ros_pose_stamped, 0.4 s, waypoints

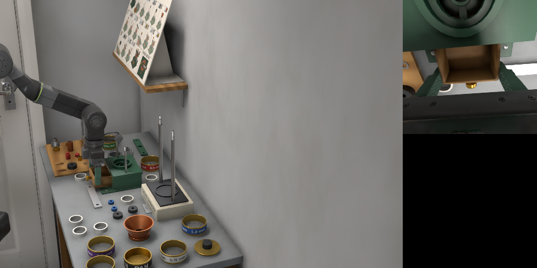R 280 -423 39, -3 4 -100, -83 -56 0, 86. Base. Camera -1303 -1129 989, 89 18 -42, 21 -98 2
pose: {position: {x: 0.2803, y: -0.4227, z: 0.0390}, orientation: {x: -0.883, y: 0.469, z: 0.022, w: 0.012}}
gripper: {position: 0.0865}
base: {forward: 0.0000, left: 0.0000, turn_left: 0.000}

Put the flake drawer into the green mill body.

pose: {position: {x: 0.2999, y: -0.4515, z: 0.0350}, orientation: {x: -0.883, y: 0.469, z: 0.000, w: -0.002}}
gripper: {position: 0.0764}
base: {forward: 0.0002, left: 0.0001, turn_left: 0.000}
